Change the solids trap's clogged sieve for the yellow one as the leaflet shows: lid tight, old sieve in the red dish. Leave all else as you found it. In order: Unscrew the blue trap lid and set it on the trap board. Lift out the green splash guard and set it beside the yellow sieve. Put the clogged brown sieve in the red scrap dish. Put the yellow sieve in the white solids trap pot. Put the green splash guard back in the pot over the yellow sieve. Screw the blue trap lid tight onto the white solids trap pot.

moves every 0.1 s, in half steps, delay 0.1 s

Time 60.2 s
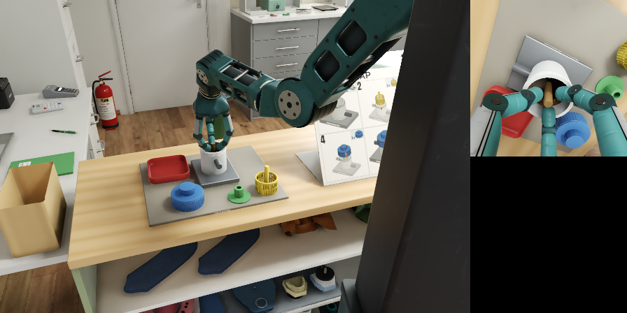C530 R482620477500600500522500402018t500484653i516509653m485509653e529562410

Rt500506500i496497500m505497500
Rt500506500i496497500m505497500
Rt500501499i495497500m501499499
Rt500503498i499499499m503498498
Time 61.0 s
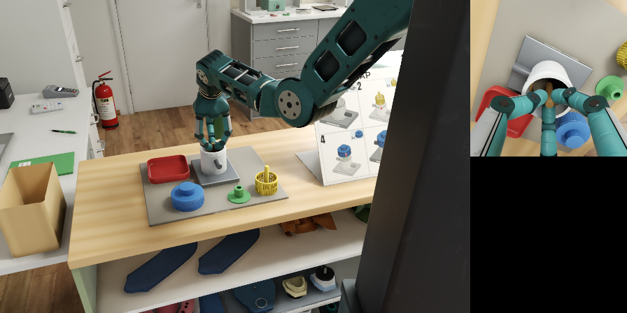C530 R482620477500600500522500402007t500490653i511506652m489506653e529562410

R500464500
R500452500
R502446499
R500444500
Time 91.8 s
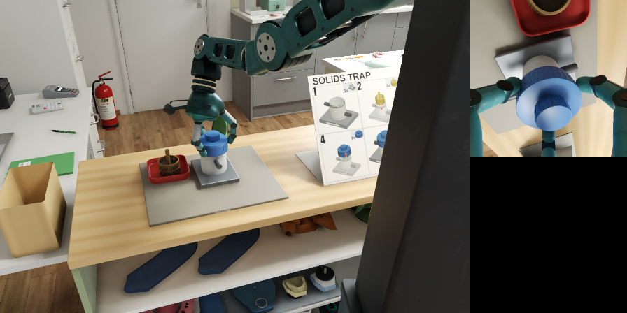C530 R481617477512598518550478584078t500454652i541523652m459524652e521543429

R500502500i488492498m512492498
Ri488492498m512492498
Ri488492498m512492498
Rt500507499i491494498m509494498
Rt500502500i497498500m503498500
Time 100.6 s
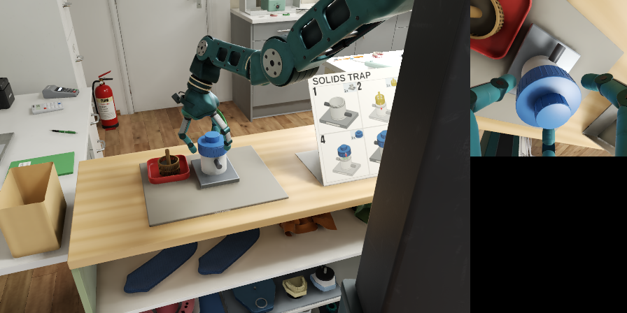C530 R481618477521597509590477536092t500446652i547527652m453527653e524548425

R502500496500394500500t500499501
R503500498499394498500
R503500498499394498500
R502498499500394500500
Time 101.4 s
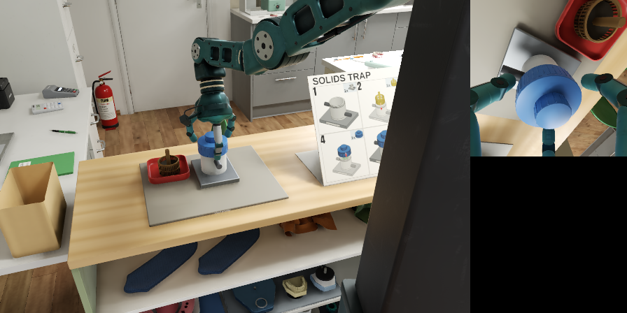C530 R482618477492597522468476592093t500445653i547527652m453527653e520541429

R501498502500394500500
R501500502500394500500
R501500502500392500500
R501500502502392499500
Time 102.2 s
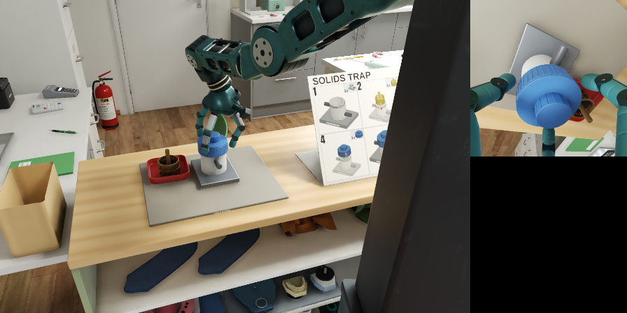C530 R482618477478597493407477472093t500445653i547527652m453527653e519543426

R500500500500470500500
R499500498502490499500
hold
hold
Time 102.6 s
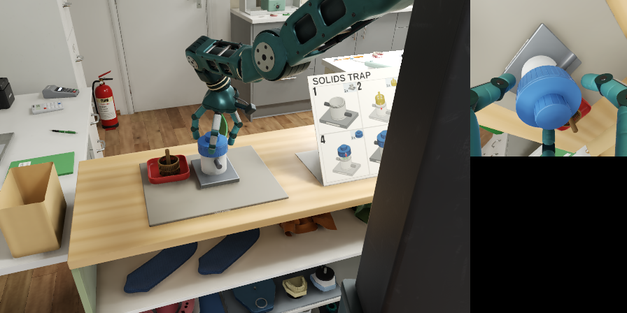C530 R482618477480597489414477454093t500445653i547527652m453527653e520545425

Rt500502500i497499500m502499500
Rt500508500i493496500m507496500
Rt500511500i489494500m510494500
Rt500503500i499499500m502499500
Rt500506499i492495499m508495499
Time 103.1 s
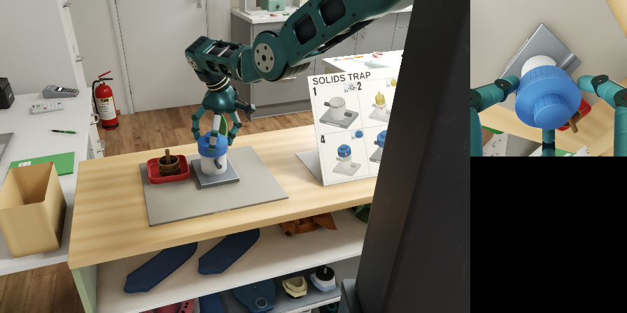C530 R482618477480597489414477454081t500451653i541524652m458524653e519545425

Rt500515496i480489495m520488495
Rt500524494i470483490m531482490
hold
R501498502498504501500
R500498500499522503500
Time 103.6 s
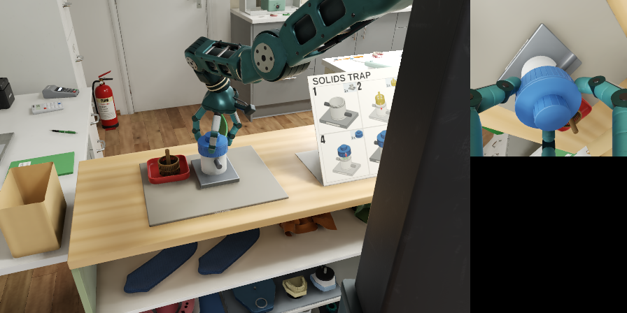C530 R482618477480598490414478454076t500453652i539523652m460523652e519545425

R500498500499544503500m528483491
R501498497498572501500
R501498497498592501500
R501498497499604503500
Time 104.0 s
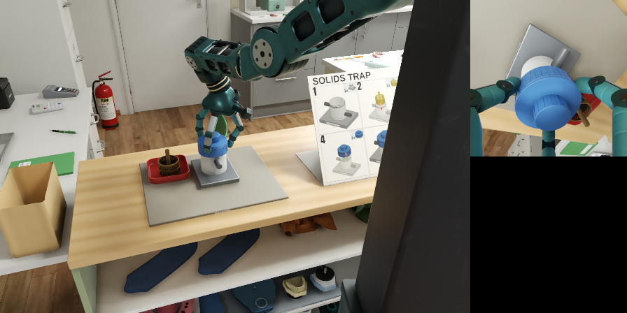C530 R482618477478597496404477482076t500453652i539523652m460523652e519543426

R499498498499606503500
R498498497499606503500
R499498498498606501500
R497500499500606500500
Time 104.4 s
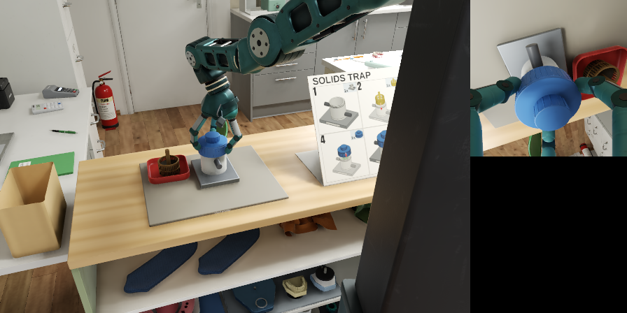C530 R482618477481597512418477552076t500453652i539523652m459523652e518539429

R497500499501606502500
R497500499502604503500
R497500499501604502500
R497500499501606502500
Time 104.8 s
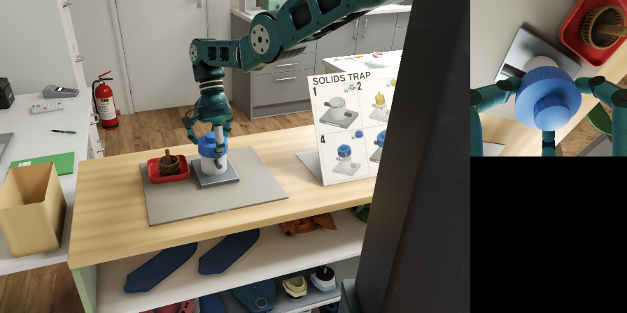C530 R481618477495597522477477595076t500453652i539523652m459523652e519539430

R498500501501606502500
R498500501503606501500m528482490
R498500501502606499500
R498500501503606501500
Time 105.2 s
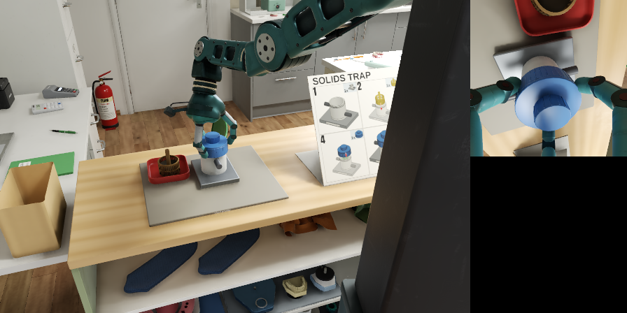C530 R481619477512597519549478584076t500453652i539523652m460523652e521543429

R499502503503606501500
R499502503502606499500
R499502503502606499500m528482490
R499502503502606499500m528482490
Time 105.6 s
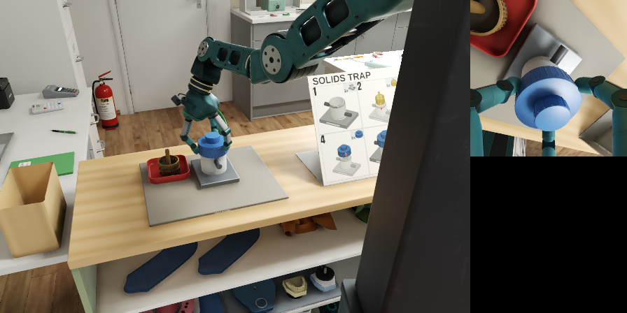C530 R481619477521598505594478527076t500453652i539523652m460523652e523547426

R499502503502600499500m528482490
R499502503501574497500m528482490
R500502500501544497500m528482490
R500500500501520497500m528482490
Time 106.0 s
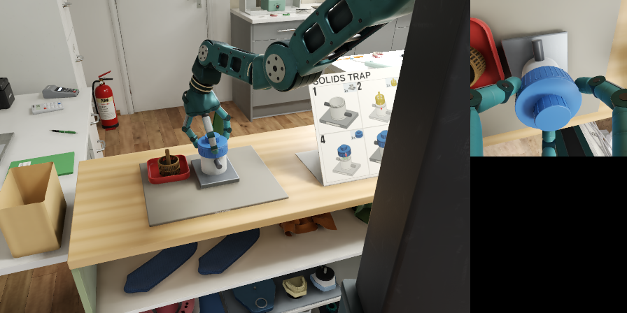C530 R481619477520598491590478463076t500453652i539523652m460523652e524550424

Rm528482490
Ri473484491m528482490
Rm528482490
Rt500517497i479488494m522486494
Rt500506499i493496499m508495499
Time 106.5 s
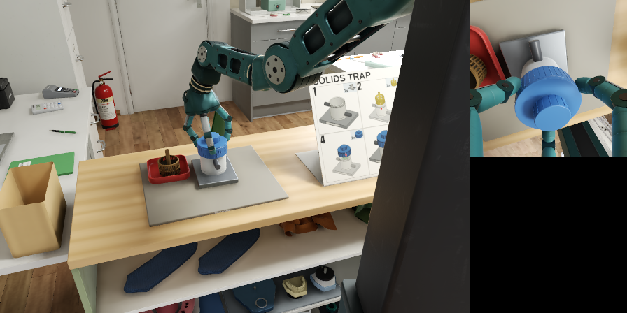C530 R481619477519598490588478458076t500453652i539523652m459523652e525550423

Rt500499500i501500500m499500500
Rt500499500
R500502500t500498500i501501500m499501500
Rt500498500i502501500m499501500
Rt500495500i506503500m496502500
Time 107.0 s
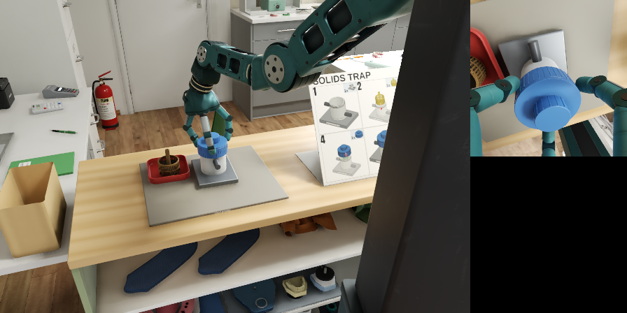C530 R481619477520597489587477456081t500451652i541523652m457525653e524550423

Rt500491500i510506500m491505499
Ri508505500m493504500
Rm496502500
hold
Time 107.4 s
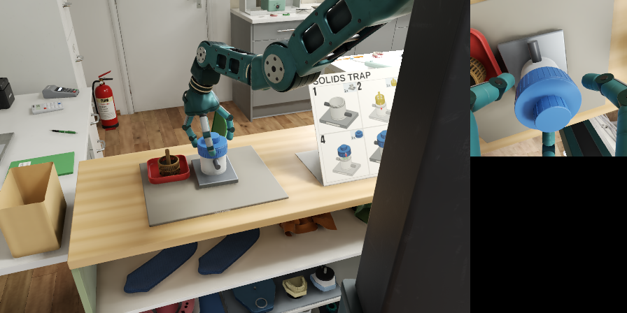C530 R481619477520597489587477455098t500443652i549528652m450529652e524550423

hold
R500496500
R500486500
R500474500
R500466500
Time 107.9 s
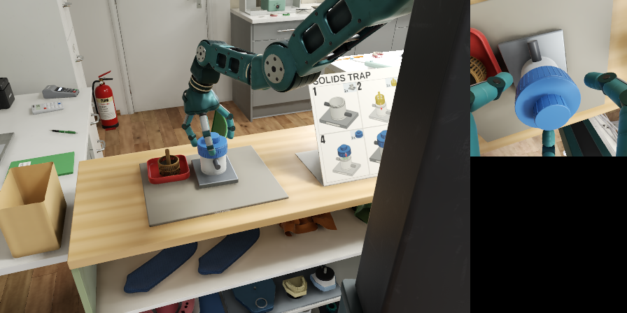C530 R481618477520597489587477455100t500442652i550529652m449529652e524550423

R502464499501500502500
R503460498509496510500
R506456494518492519500
R509456489523490523500
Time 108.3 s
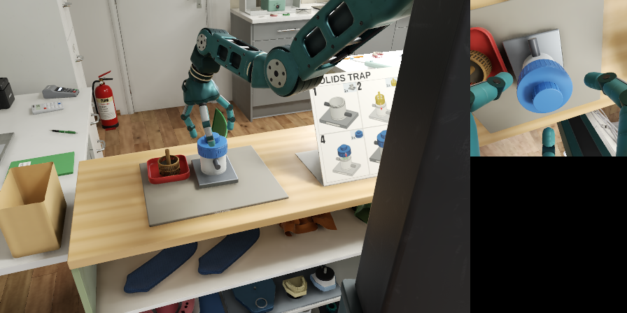C530 R481610478517598492588481456100t500442652i550529652m449529652e526553421

R514458485523488523500
R518464480524488525500
R519470475524488525500
R523476470526488524500
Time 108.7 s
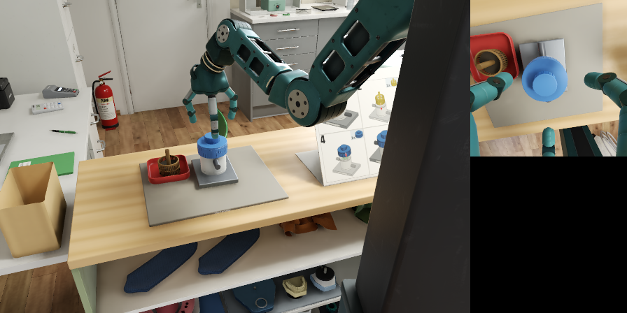C530 R483602475500600510592504462100t500442652i550529652m449529652e536564411

R528478467527490523500
R532482462527490523500
R532486459525490522500
R530492463522490519500
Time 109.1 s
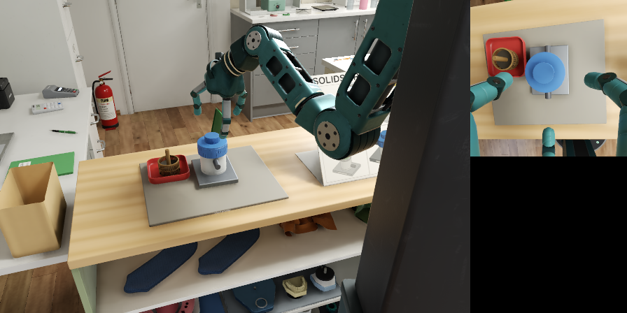C530 R488597469482594528592526472100t500441652i550529652m449529652e547573396

R525496469519492514500
R515500483
hold
R498500501
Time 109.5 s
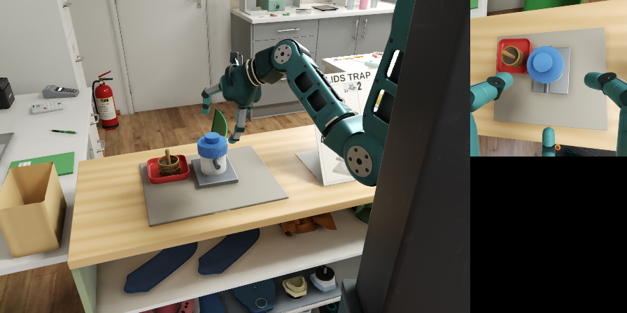C530 R493595462471587538590539481100t500441652i550529652m449529652e556577384

hold
R500500500
hold
R502500499
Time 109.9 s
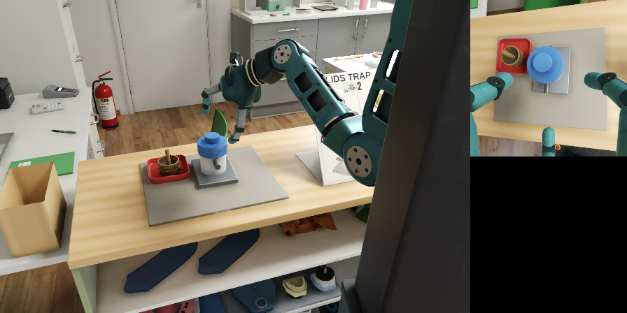C530 R493595462471588538590538481100t500441652i550529652m449529652e556577384

hold
hold
hold
hold
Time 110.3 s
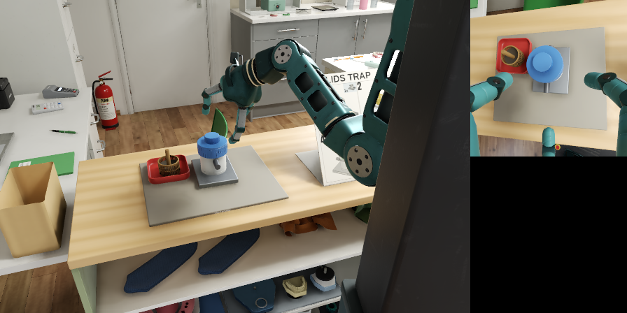C530 R493595462471588538590538481100t500441652i550529652m449529652e556577384

hold
hold
hold
hold
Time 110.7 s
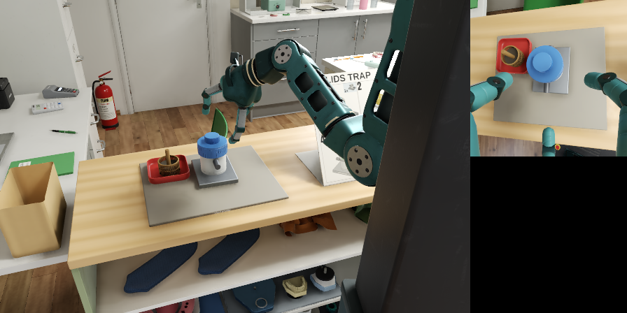C530 R493595462471588538590538481100t500441652i550529652m449529652e556577384

hold
hold
hold
hold
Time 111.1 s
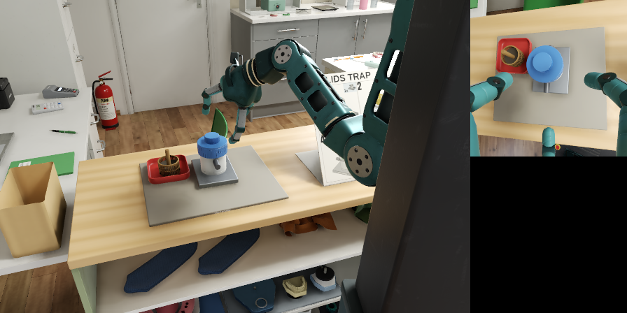C530 R493595462471588538590538481100t500441652i550529652m449529652e556577384

done
